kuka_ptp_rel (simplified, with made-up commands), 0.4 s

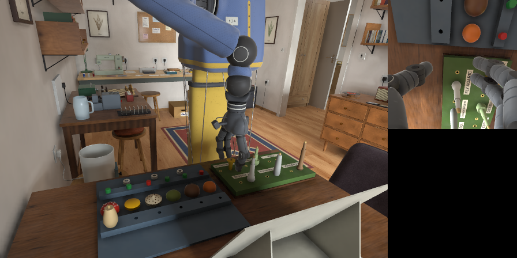R joints 93 48 -120 106 -62 -5 -34, 694 -322 903, -1 2 -100, -100 -1 1, 65, tips 0 -45 177, 15 43 178, -15 43 178. Torso joints 855. Base. Camera 1310 -721 1293, -86 35 -36, 37 93 3

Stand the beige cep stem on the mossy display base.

PTP_REL {A1 1.68, A2 6.27, A3 -1.45, A4 -3.37, A5 0.11, A6 2.28, A7 -9.30}
GRIP(66.1)
SET_torso({t1 -1.7})
